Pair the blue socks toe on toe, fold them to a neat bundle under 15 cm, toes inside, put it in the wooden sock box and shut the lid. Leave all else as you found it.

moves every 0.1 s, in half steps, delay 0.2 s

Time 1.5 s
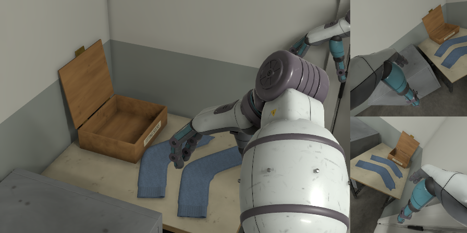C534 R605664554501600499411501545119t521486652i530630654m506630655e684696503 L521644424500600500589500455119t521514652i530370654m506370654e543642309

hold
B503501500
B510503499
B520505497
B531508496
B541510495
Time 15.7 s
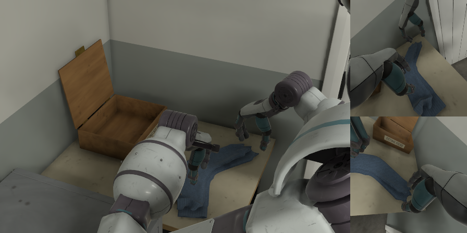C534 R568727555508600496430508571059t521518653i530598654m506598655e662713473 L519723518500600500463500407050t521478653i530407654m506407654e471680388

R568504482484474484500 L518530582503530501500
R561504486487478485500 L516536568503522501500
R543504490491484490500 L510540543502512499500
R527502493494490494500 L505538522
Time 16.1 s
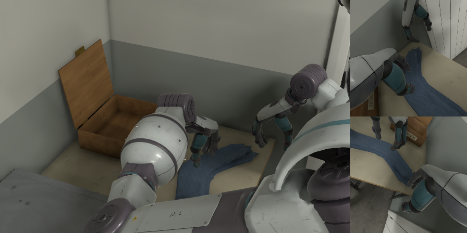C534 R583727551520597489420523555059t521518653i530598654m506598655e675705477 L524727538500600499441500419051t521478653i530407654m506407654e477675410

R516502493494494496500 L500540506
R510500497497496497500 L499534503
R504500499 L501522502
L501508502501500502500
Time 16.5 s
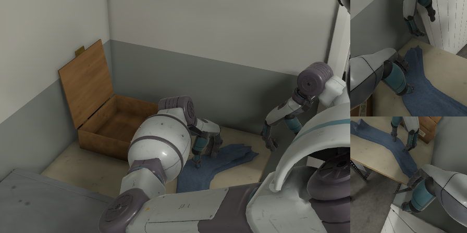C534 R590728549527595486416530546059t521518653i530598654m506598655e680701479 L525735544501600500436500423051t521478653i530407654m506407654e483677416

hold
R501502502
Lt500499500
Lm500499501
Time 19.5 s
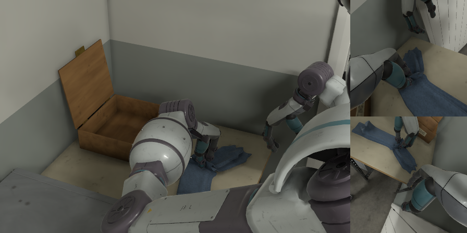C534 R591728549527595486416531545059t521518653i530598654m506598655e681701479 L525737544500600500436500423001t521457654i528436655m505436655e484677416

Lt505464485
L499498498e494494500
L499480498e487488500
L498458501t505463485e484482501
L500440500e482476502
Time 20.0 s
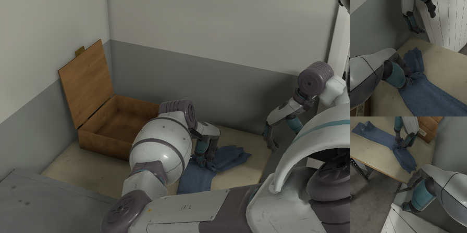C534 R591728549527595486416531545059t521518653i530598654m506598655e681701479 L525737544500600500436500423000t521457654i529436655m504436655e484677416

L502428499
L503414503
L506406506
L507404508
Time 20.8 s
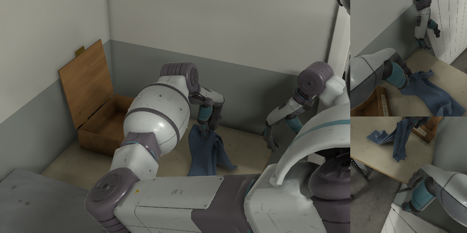C534 R591728549527595485416531545059t521518653i530598654m506598655e681701479 L527706546500600500436500423000t521456654i529435655m504436655e477665420

L514420518e472406530
L514430518i499523490e477408526
L511450515e485432520
L506476506e493466511
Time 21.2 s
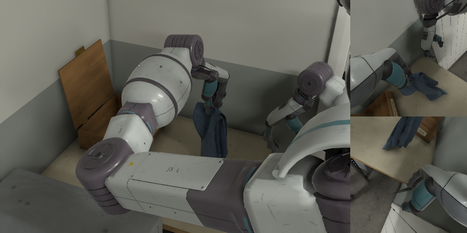C534 R591728549527595486416531545059t521518653i530598654m506598655e681701479 L529688549499600500436500423000t521456654i529435655m504436655e472649426

L501494502
hold
hold
L500500500
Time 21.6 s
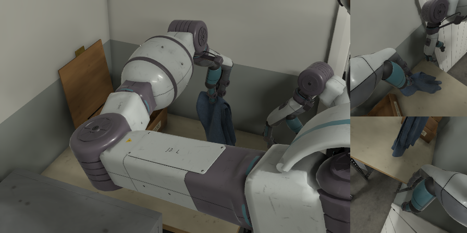C534 R591728549527595485416531545059t521518653i530598654m506598655e681701479 L531681551500600500436500423000t521457654i530436655m504436655e470640429

hold
hold
hold
hold
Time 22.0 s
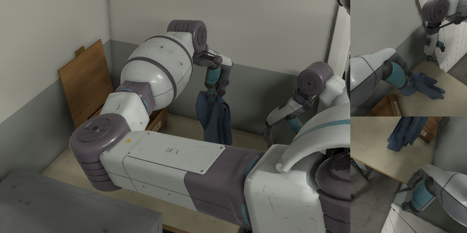C534 R591728549527595486416531545059t521518653i530598654m506598655e681701479 L531681551500600500436500423000t521457654i530436655m504436655e470640429

hold
hold
hold
hold
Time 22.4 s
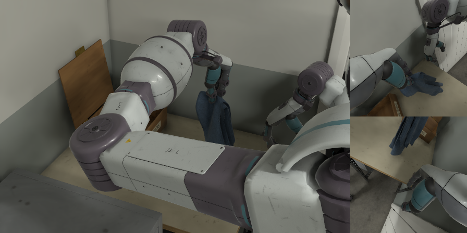C534 R591728549527595486416531545059t521518653i530598654m506598655e681701479 L531681551500600500436500423000t521456654i530436655m504436655e470640429

hold
L482512476
L462524454
R499500498 L450532438
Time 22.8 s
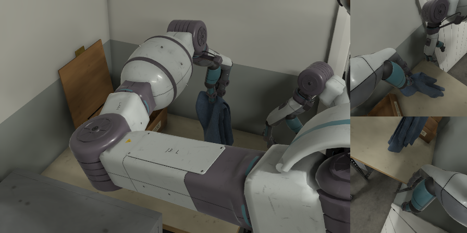C534 R591728549527595486416531545059t521518653i530598654m506598655e681701479 L531681551500600500436500423000t521456654i530436655m504436655e470640429

L450534436e466520433
L450538438e467520431
L451540440e471522432
L456546443e476526434
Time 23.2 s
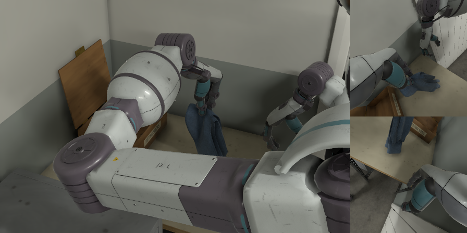C534 R591728549527595485416531545059t521518653i530598654m506598655e681701479 L522687540500600501436500423000t521456654i530436655m504436655e463644417

L457550445e481524437
L458556449
L462562454
L471564461
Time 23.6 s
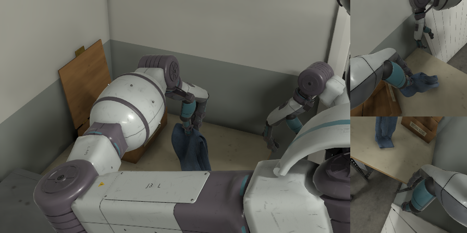C534 R591728549527595485416531545059t521518653i530598654m506598655e681701479 L512696528500600501436500423000t521456654i530436655m504436655e458649403

L478556471
L489532485
L496512495
L500500500
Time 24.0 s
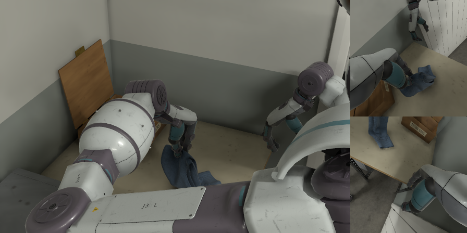C534 R591728549527595485416531545059t521518653i530598654m506598655e681701479 L506708519500600500436500423000t521456654i530436655m504436655e457656393

hold
hold
hold
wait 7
L522502495500510500500
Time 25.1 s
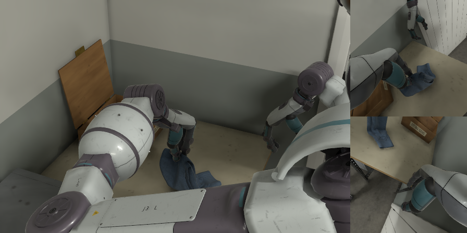C534 R591728549527595485416531545059t521518653i530598654m506598655e681701479 L505710519500600500436500423000t521456654i530436655m504436655e457656392

L546506491500518500500i498523489
L559512495500522500500
L558518502500524500500e514506531
L554526512500524500500
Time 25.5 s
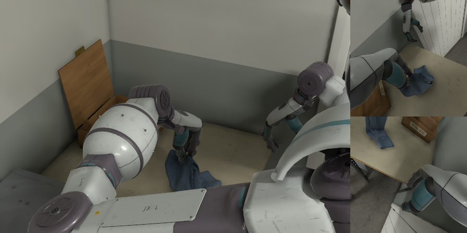C534 R591728549527595486416531545059t521518653i530598654m506598655e681701479 L511711518500600500430500428000t521456654i530436655m504436655e458657393

L546532519500522500500
L540538520499518498500
L534540520499514498500
L528540516500510500500
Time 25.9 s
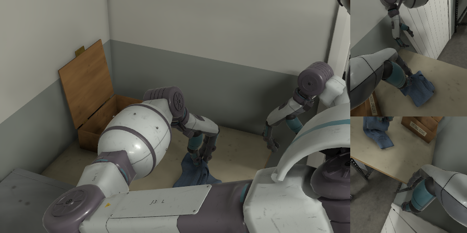C534 R591728549527595486416531545059t521518653i530598654m506598655e681701479 L522717520500600500419500441000t522456654i530436655m504436655e462660400

L521536514500508500500
L516534510
L515532508500502500500
L508522506
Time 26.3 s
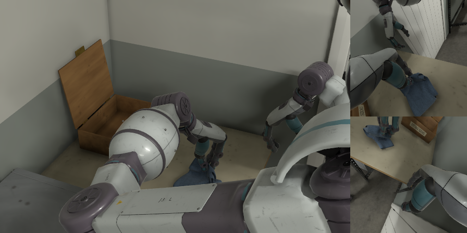C534 R591728549527595486416531545059t521518653i530598654m506598655e681701479 L527725523501600500415500447000t522456654i530436655m504436655e467664406

hold
hold
hold
hold
L500492500t503469488i498518492m502508496
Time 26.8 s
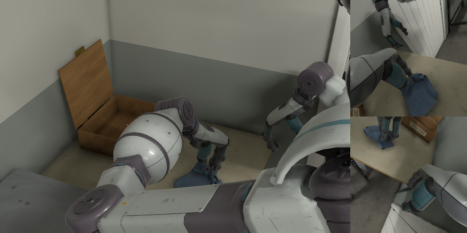C534 R591728549527595486416531545059t521518653i530598654m506598655e681701479 L529728524500600500415500447000t522456654i530436655m504437655e470666408

L500482500t500499500i500488502m501481503
L497470499t500540502i501454503m500453504e488480502
L495466497t501557498i503438498m501440499
L483466493500496500500t501550496i501452495
L470476487500490500500t500525495m501478495
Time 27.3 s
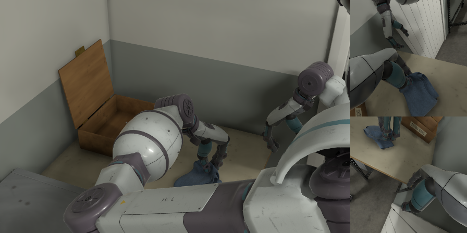C534 R591728549527595485416531545059t521518653i530598654m506598655e681701479 L528725524500600500415500447027t521464656i529418658m505415659e468664408

L458486482500486500500
L458496480500486500500
L472502486m500499500
hold
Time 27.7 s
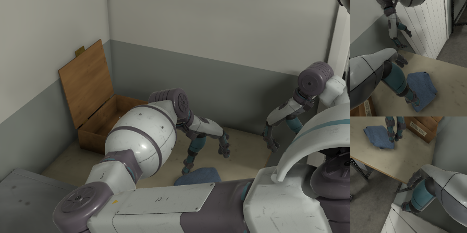C534 R591728549527595485416531545059t521518653i530598654m506598655e681701479 L523720522500600500418500442119t521513652i530370653m505371654e464662403

hold
hold
hold
hold
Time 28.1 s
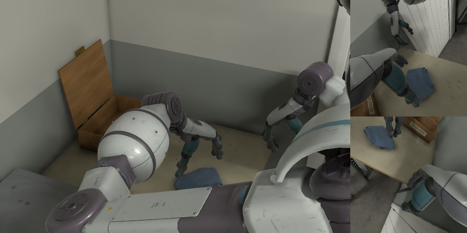C534 R591728549527595485416531545059t521518653i530598654m506598655e681701479 L519720520500600500421500439119t521514652i530370653m505370654e463662400

hold
hold
hold
hold
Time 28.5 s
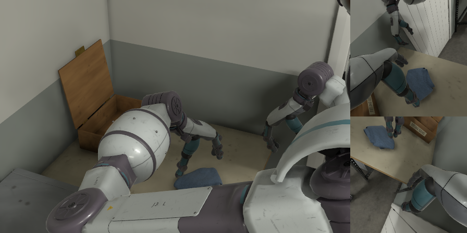C534 R591728549527595485416531545059t521518653i530598654m506598655e681701479 L519720520500600500421500439119t521514652i530370653m505370654e463662400

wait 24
L508526491
L513554483
L511572484e512532486
L504566492e513526494
L500558500e514522498
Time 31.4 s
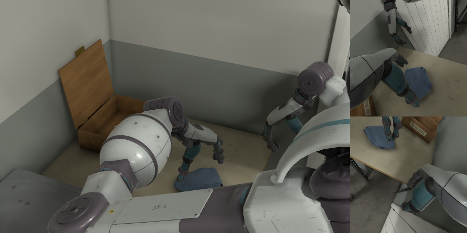C534 R591728549527595485416531545059t521518653i530598654m506598655e681701479 L521725519500600500421500439119t521514652i530370653m505370654e464665399

L502550499
L500528500
hold
Lm500500501
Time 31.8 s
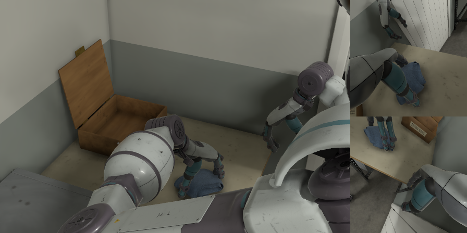C534 R591728549527595486416531545059t521518653i530598654m506598655e681701479 L521738518500600500420500439119t521514652i530370653m506369654e467670398

hold
hold
hold
hold
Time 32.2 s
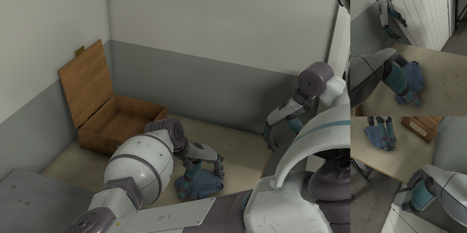C534 R591728549527595486416531545059t521518653i530598654m506598655e681701479 L521738518501600502421502439119t521514652i530370653m506369654e467670397

hold
Lm500501501
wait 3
Lm499500501
Lt500491502i500508502m500505501
Lt500488501i500511501m500508500
Lt500487501i500513501m500511500
Lt500489500i500511500m500513501
Lt500488500i500510500m500514501
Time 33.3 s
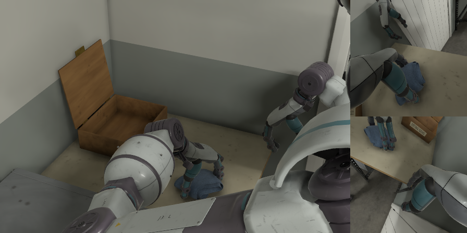C534 R591728549527595486416531545059t521518653i530598654m506598655e681701479 L522738518501600502420502439108t521504653i530380655m506373654e467671397

Lt500488500i500510500m500514501
Lt500488500i500511500m500513501
Lt500488500i500511500m500513501
Lt500489500i500511500m500512501
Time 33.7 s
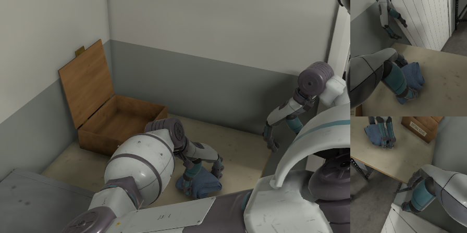C534 R591728549527595486416531545059t521518653i530598654m506598655e681701479 L522738518501600502420502439082t521492653i530393655m506386654e467670397

Lt500490500i500511500m500512500
L497510499t500491500i500511500m500498500
Lt500491500i500505500
Lt500501500m500500501
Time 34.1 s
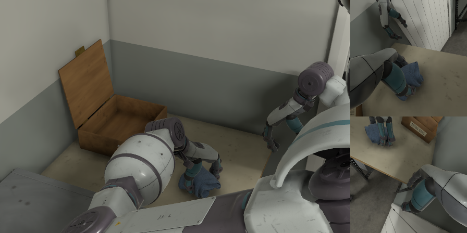C534 R591728549527595486416531545059t521518653i530598654m506598655e681701479 L522738518501600502420502439058t521481653i530407655m506397654e467670397

Lt501491498i500508498m500507500
Lt502478495i500517496m500512499
Lt503468492i500521494m500514498
Lt502474493i500517495m500513499
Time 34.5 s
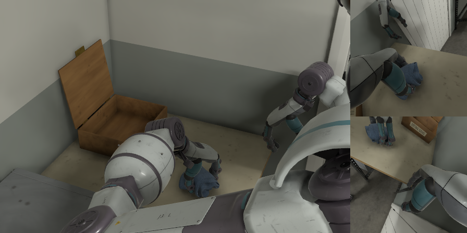C534 R591728549527595486416531545059t521518653i530598654m506598655e681701479 L522738518500600501420501439048t522475652i530414654m506398653e467670398

Lt502482495i500515496m500510500
Lt501487497i499514497
Lt501492499i499511498m500503501
Lt500496500i499508499
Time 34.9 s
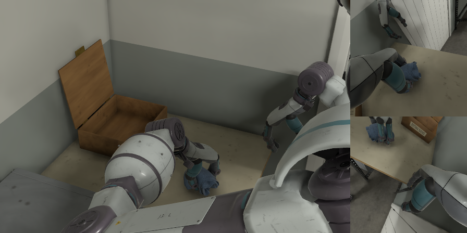C534 R591728549527595486416531545059t521518653i530598654m506598655e681701479 L521738518500600501421501439021t522459650i530423652m506412652e467670398

Lt500500501i500505500m500500502
L497500499t500501501i500503500
L497482499t500502501i500502500
L497462499498498501500t500503501i500501500m500499501
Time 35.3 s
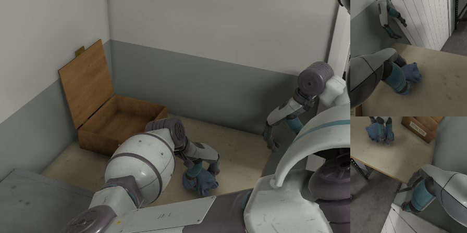C534 R591728549527595486416531545059t521518653i530598654m506598655e681701479 L522738518500600501420501439025t522464652i530424654m506413653e467670398

L498444501
L496434506500494500500
L489422512502484499500e477462499
L481416519503472501500
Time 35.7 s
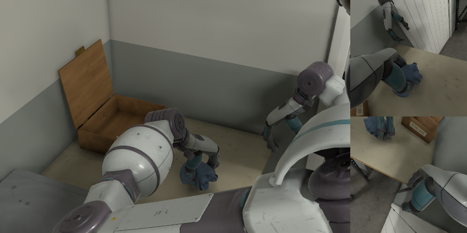C534 R591728549527595486416531545059t521518653i530598654m506598655e681701479 L521729518500600501421500438031t521469654i530423655m506412654e465667398

L474424523505466503500
L475444525505466503500
L478460522505472503500
L485472518504478501500
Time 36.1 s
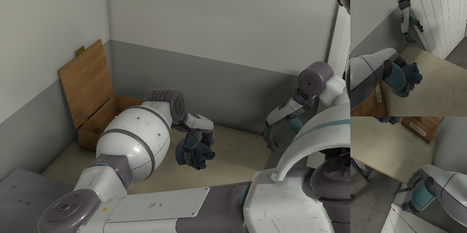C534 R591728549527595485416531545059t521518653i530598654m506598655e681701479 L517713522498600503435501424031t521469654i530423655m506412654e461660397

L492488509
hold
hold
hold
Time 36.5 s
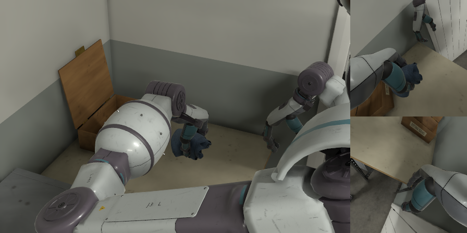C534 R591728549527595485416531545059t521518653i530598654m506598655e681701479 L514709525497600505445502416031t521469654i530423655m506412654e460658397

L487498513501490502500
L471494528503478503500
L459490541505468503500
L452490547505464503500
L448492553506462504500e509500522
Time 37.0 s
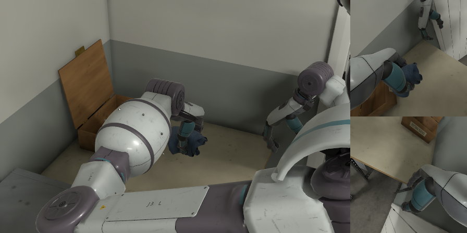C534 R591728549527595486416531545059t521518653i530598654m506598655e681701479 L510708529495600505454503411031t521469654i530423655m506412654e460658398

L445494556508462504500e511500526
L441494559508462504500
L438496562506462504500
L433496566506462506500
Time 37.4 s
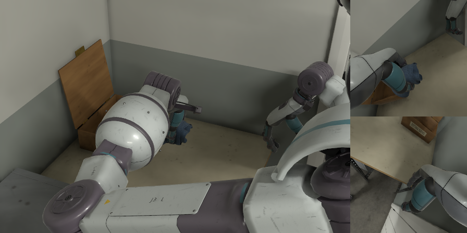C534 R591728549527595486416531545059t521518653i530598654m506598655e681701479 L499706540492599507479506402031t521469654i530423655m506412654e462658402

L432498569508462506500
L429502572508462506500e529498551
L427504572506464506500
L430508569506468504500
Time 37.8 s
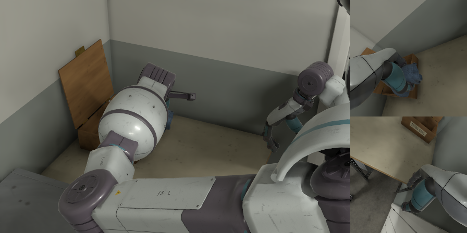C534 R591728549527595486416531545059t521518653i530598654m506598655e681701479 L485705554488599508506509401031t521469654i530423655m506412654e467659411

L437520565506472504500e529482558
L440528562506474504500e518452561
L441532559504476505500e515434567
L444544554504480505500e529452564
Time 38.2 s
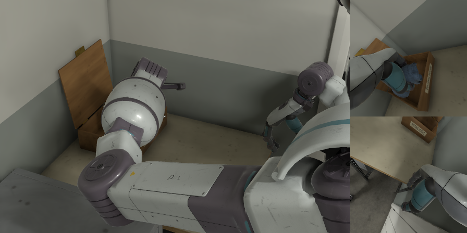C534 R591728549527595486416531545059t521518653i530598654m506598655e681701479 L471708568484598508528512405031t521469654i530423655m506412654e474657423

L450554548505484503500e545486559
L468554530505490503500
L487556513
L498558501501498502500
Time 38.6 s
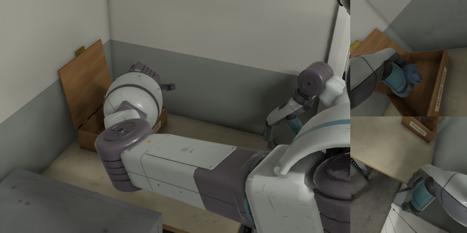C534 R591728549527595486416531545059t521518653i530598654m506598655e681701479 L461717579482598508540514410031t521469654i530423655m506412654e480647436

L499556498
L500552500
L500548500
L500530500
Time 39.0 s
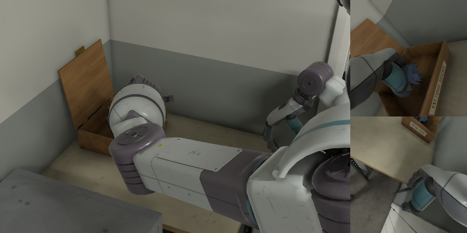C534 R591728549527595486416531545059t521518653i530598654m506598655e681701479 L460729580481598508541515410031t521469654i530423655m506412654e487652440

L500510500
hold
hold
hold
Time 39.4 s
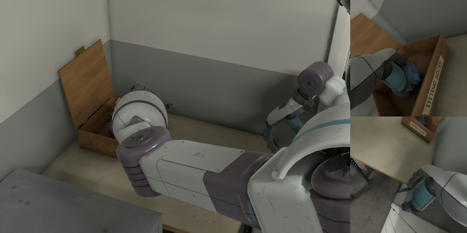C534 R591728549527595486416531545059t521518653i530598654m506598655e681701479 L460734580481598508541515410031t521469654i530423655m506412654e490655441

hold
L500496500t500503500i500495501m500496500
L500494500t500514500i500481501m500488500
L500494500t500521500i500474500m500482500
L500496500t500519500i500476499m500485500
L500494500m500492500
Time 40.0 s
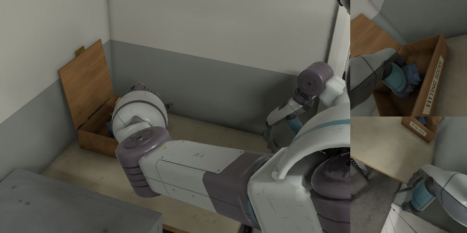C534 R591728549527595485416531545059t521518653i530598654m506598655e681701479 L460733580481598508541515410043t521474654i530415656m506406655e489655441

L500490500
L500486500
L500468500e482482495
L500450500e474474492
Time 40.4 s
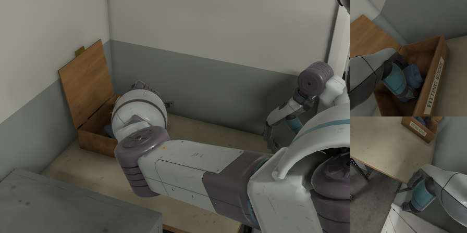C534 R591728549527595485416531545059t521518653i530598654m506598655e681701479 L460732580481598508541515410080t521492654i530392655m506392655e489655440

L498426501t500499500e467466490
L500416500e469462489
L500416500e472462490
L498430501e479466492
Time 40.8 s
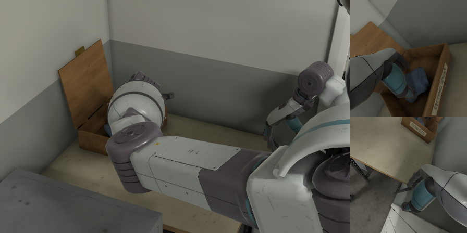C534 R591728549527595485416531545059t521518653i530598654m506598655e681701479 L460723580481598508541516410081t521493654i530392655m506392655e484650439

L500462500
hold
hold
L500500500
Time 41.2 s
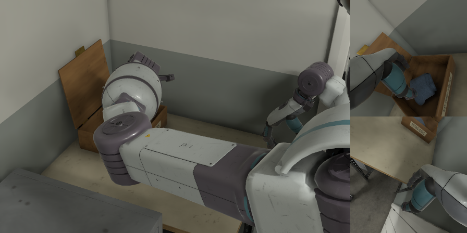C534 R591728549527595485416531545059t521518653i530598654m506598655e681701479 L460708580481598508541516410080t521492654i530392655m506392655e479644437

hold
L500496500503498501500i500502500m500502500
L497482497508494506500t500496500i500505500m500505500
L494464496514490512500t500493500i500508500m500508500
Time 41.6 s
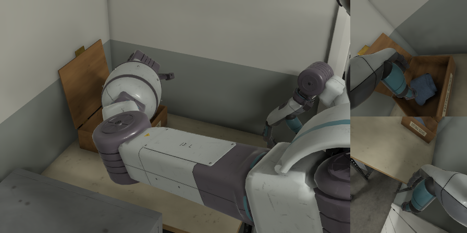C534 R591728549527595485416531545059t521518653i530598654m506598655e681701479 L460708580481598508541515410080t521492654i530392655m506392655e479644437

L489448493521484518500t500490500i500510500m500510500
L487444494523482520500t500490500i500511500m500511500
L484446495526480521500t500491500i500506500m500505500e488504483
L480448498526480523500t500492500i500505500m500505500e492504490
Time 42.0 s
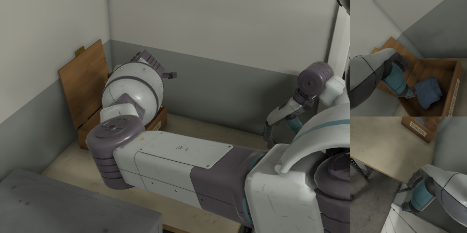C534 R591728549527595485416531545059t521518653i530598654m506598655e681701479 L458701579473595516546527415065t521486654i530400655m506400655e476644434

L479452499526480523500t500498500i500504500m500504500e498506494
L474458498524480522500t500497500m500503500
L470456499524480522500t501495499i500504500m500502500
L470460499525480524500t500499500i500501500
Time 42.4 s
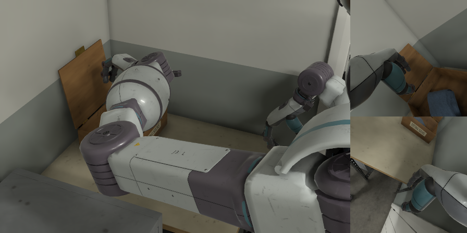C534 R591728549527595485416531545059t521518653i530598654m506598655e681701479 L454690579456586528551549430047t521476654i530408655m506408655e474646431

L468466500526480523500t500500499i500499500
L465470501526480523500t500501500
L457472504526480523500m500499500e523504524
L453474505526478523500e529500531
